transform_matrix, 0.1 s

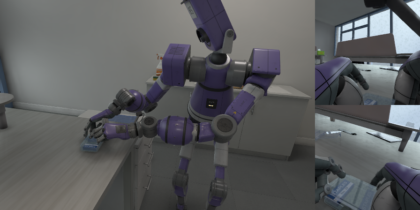R 387 -461 17, 39 4 -92, 36 -93 11, 41, tips 20 11 124, 14 89 125, 6 45 63, -10 42 56. L 423 -428 47, 2 -79 -61, -76 38 -53, 29, tips 14 -15 125, 15 -75 125, 6 -43 74, -10 -40 66. Camera 1025 3 459, -90 -27 -34, -30 95 5
right matrix: 0.849 0.360 0.387 0.387 0.374 -0.927 0.043 -0.461 0.374 0.108 -0.921 0.017; gripper: 0.041; thumb: 0.020 0.011 0.124; index: 0.014 0.089 0.125; middle: 0.006 0.045 0.063; ring: -0.010 0.042 0.056
left matrix: -0.654 -0.756 0.025 0.423 -0.473 0.384 -0.793 -0.428 0.590 -0.531 -0.608 0.047; gripper: 0.029; thumb: 0.014 -0.015 0.125; index: 0.015 -0.075 0.125; middle: 0.006 -0.043 0.074; ring: -0.010 -0.040 0.066

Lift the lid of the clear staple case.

right matrix: 0.855 0.359 0.376 0.386 0.371 -0.928 0.041 -0.459 0.363 0.104 -0.926 0.004; gripper: 0.026; thumb: 0.017 0.042 0.118; index: 0.018 0.051 0.118
left matrix: -0.651 -0.758 0.029 0.424 -0.473 0.376 -0.797 -0.432 0.594 -0.533 -0.603 0.047; gripper: 0.015; thumb: 0.021 -0.030 0.123
